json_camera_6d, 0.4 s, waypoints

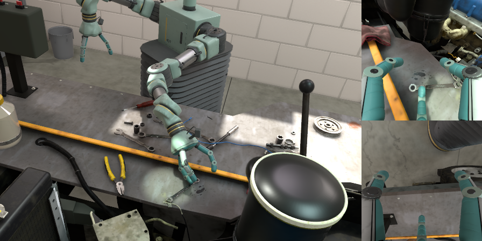R -405 -314 1486, -9 79 60, 65 50 -57, 142, tips 0 -82 147, 71 41 147, -71 41 147. L 58 176 1044, 44 88 -19, -38 -1 -92, 84, tips 0 50 147, 44 -26 147, -43 -24 146. Camera 796, 9 -80 -60
{"right": {"position": [-0.405, -0.314, 1.486], "rotation": [0.755, -0.342, 0.560, 0.651, 0.501, -0.571], "gripper": 0.142, "thumb": [0.000, -0.082, 0.147], "index": [0.071, 0.041, 0.147], "middle": [-0.071, 0.041, 0.147]}, "left": {"position": [0.058, 0.176, 1.044], "rotation": [0.813, -0.480, -0.330, -0.383, -0.013, -0.924], "gripper": 0.084, "thumb": [0.000, 0.050, 0.147], "index": [0.044, -0.026, 0.147], "middle": [-0.043, -0.024, 0.146]}}

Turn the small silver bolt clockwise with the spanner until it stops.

{"right": {"position": [-0.406, -0.314, 1.487], "rotation": [0.754, -0.343, 0.560, 0.651, 0.501, -0.570], "gripper": 0.142, "thumb": [0.000, -0.082, 0.147], "index": [0.071, 0.041, 0.147], "middle": [-0.071, 0.041, 0.147]}, "left": {"position": [0.061, 0.181, 1.045], "rotation": [0.814, -0.479, -0.330, -0.382, -0.012, -0.924], "gripper": 0.086, "thumb": [0.000, 0.051, 0.147], "index": [0.045, -0.026, 0.147], "middle": [-0.044, -0.026, 0.147]}}
